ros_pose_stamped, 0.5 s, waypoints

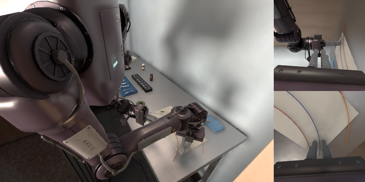R 412 34 823, 0 0 -100, 97 -23 0, 14. L 276 75 915, 91 -41 -3, 2 11 -99, 8. Base. Camera 242 -362 1407, -12 81 -58, 99 13 -3
right_pose: {position: {x: 0.4123, y: 0.0337, z: 0.8225}, orientation: {x: -0.785, y: -0.619, z: 0.000, w: 0.000}}
right_gripper: {position: 0.0136}
left_pose: {position: {x: 0.2761, y: 0.0745, z: 0.9150}, orientation: {x: -0.356, y: 0.622, z: -0.565, w: 0.409}}
left_gripper: {position: 0.0082}
base: {forward: 0.0000, left: 0.0000, turn_left: 0.000}

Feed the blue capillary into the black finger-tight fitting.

right_pose: {position: {x: 0.4129, y: 0.0331, z: 0.8208}, orientation: {x: -0.785, y: -0.619, z: 0.001, w: 0.000}}
left_pose: {position: {x: 0.2706, y: 0.0717, z: 0.9149}, orientation: {x: -0.342, y: 0.619, z: -0.574, w: 0.414}}
left_gripper: {position: 0.0001}
base: {forward: -0.0002, left: 0.0000, turn_left: 0.000}
